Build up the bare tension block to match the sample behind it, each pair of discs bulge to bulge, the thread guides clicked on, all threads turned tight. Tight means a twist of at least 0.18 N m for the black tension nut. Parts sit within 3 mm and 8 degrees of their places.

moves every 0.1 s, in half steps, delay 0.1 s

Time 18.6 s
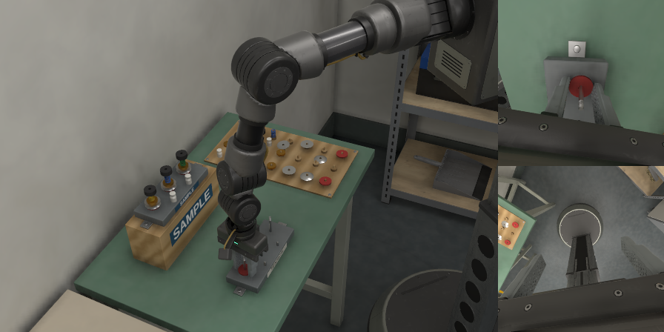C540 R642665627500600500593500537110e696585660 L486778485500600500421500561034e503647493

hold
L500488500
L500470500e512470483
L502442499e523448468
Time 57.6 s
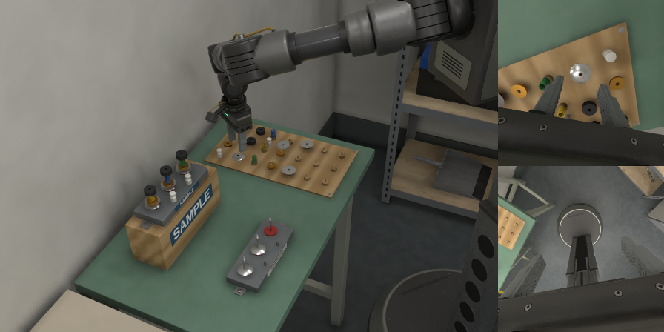C540 R643665627500600500593500537110e696585660 L481771597500600500449500586050e493671546

L500544496
L501546497
L502538499
L500524500
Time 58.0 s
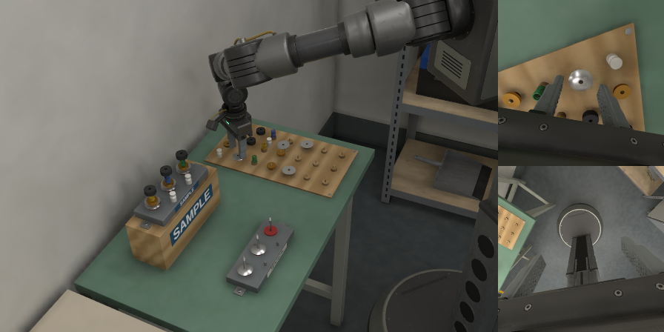C540 R642665627500600500593500537110e696585660 L481779597500600500449500586050e495675548

L502512499
hold
L502502499500500500483
L501502502
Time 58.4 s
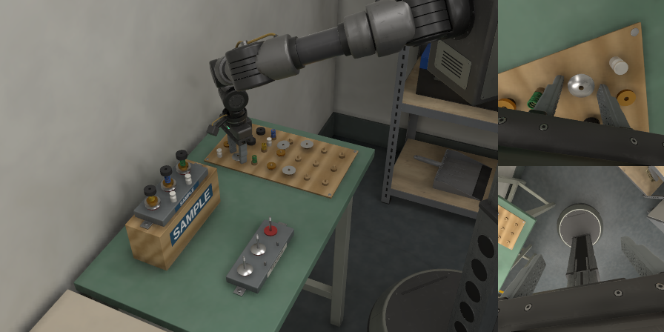C540 R643665627500600500593500537110e696585660 L481782597500600500449500586049e495677549

hold
hold
hold
L500502500500500500495
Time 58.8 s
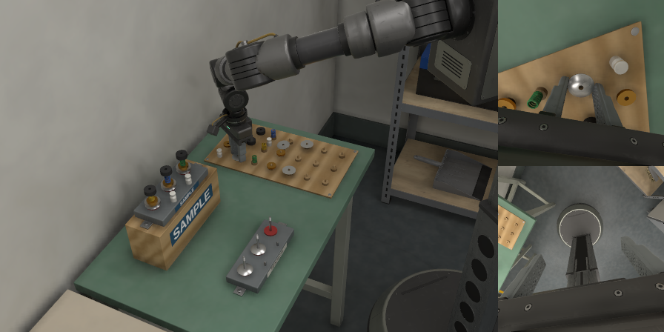C540 R643665627500600500593500537110e696585660 L481782597500600500449500586036e495677549

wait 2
L500482500
L500460500
L500426496
L504408485
